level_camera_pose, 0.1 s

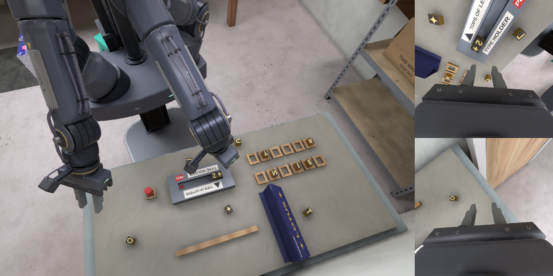R -308 604 132, -15 86 -49, -96 0 28, 36. L 40 620 277, 16 98 14, -67 0 74, 36. Base. Camera 723, 0 88 48, 100 0 0
R423651283485586451404500528036 L510655319516598514433500574036 B500500500

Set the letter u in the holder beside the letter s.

L512654323508599509424500565036
